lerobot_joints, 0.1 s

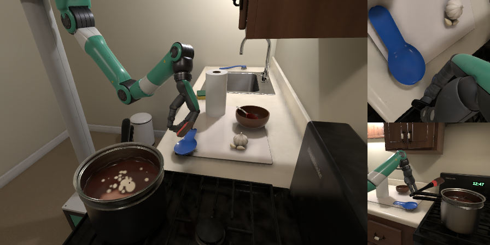R joints 19 35 93 -23 -111 -55, 616 -305 1055, -46 -58 -67, 80 6 -59, 3, tips 22 45 152, 30 67 154, 6 70 154. Camera 832 -959 1445, -23 85 -48, 97 24 -5
{"j1.pos": 19.4, "j2.pos": 35.2, "j3.pos": 93.5, "j4.pos": -23.1, "j5.pos": -111.2, "j6.pos": -55.4, "grip.pos": 2, "thumb_x.pos": 22.1, "thumb_y.pos": 45.1, "thumb_z.pos": 152.4, "index_x.pos": 29.9, "index_y.pos": 67.4, "index_z.pos": 153.8, "middle_x.pos": 6.5, "middle_y.pos": 69.6, "middle_z.pos": 154.0}

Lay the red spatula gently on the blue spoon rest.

{"j1.pos": 17.1, "j2.pos": 33.5, "j3.pos": 94.7, "j4.pos": -18.3, "j5.pos": -111.3, "j6.pos": -43.6, "grip.pos": 0, "thumb_x.pos": 27.2, "thumb_y.pos": 70.8, "thumb_z.pos": 142.3, "index_x.pos": 29.2, "index_y.pos": 53.8, "index_z.pos": 148.4, "middle_x.pos": 6.8, "middle_y.pos": 60.0, "middle_z.pos": 149.4}
